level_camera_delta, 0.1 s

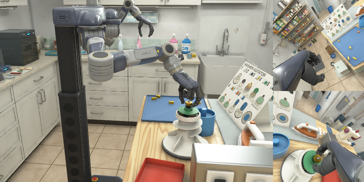R 223 414 1007, 0 100 1, 83 0 -56, 36, tips 15 22 124, 24 72 125, 7 73 125, -10 40 66, -21 39 60. L 62 229 1783, 0 100 0, -99 0 11, 40, tips 15 -19 124, 21 -74 125, 4 -75 125, -12 -75 122, -27 -77 109. Base. Camera 635, 0 34 94, 100 0 0

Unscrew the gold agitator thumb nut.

R501500500499553501499t500502500i500497500m500497500r500500500l500500500 L501500500500500500501t500500500i500501500m500499500r500500500l500500500 B500500500
